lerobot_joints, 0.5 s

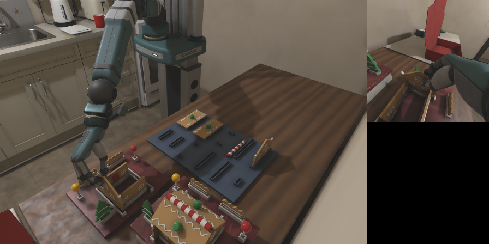R joints -37 66 57 7 44, 686 516 963, 1 53 -85, 100 6 5, 1, tips 15 40 124, 24 56 125, 6 56 125. Torso joints 706. Base. Camera 815 948 1456, -56 -56 -61, -70 71 0
{"j1.pos": -37.1, "j2.pos": 66.4, "j3.pos": 57.1, "j4.pos": 7.0, "j5.pos": 43.7, "grip.pos": 1, "thumb_x.pos": 14.8, "thumb_y.pos": 39.8, "thumb_z.pos": 123.9, "index_x.pos": 24.0, "index_y.pos": 55.6, "index_z.pos": 124.7, "middle_x.pos": 6.1, "middle_y.pos": 55.8, "middle_z.pos": 125.0, "t1.pos": 706.0, "forward.pos": 0.0, "left.pos": 0.0, "turn_left.pos": 0.0}

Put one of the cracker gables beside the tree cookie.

{"j1.pos": -37.0, "j2.pos": 67.2, "j3.pos": 57.4, "j4.pos": 5.9, "j5.pos": 45.1, "grip.pos": 0, "thumb_x.pos": 15.3, "thumb_y.pos": 49.9, "thumb_z.pos": 120.4, "index_x.pos": 22.5, "index_y.pos": 50.7, "index_z.pos": 123.1, "middle_x.pos": 6.2, "middle_y.pos": 50.3, "middle_z.pos": 122.2, "t1.pos": 706.0, "forward.pos": 0.0, "left.pos": 0.0, "turn_left.pos": 0.0}
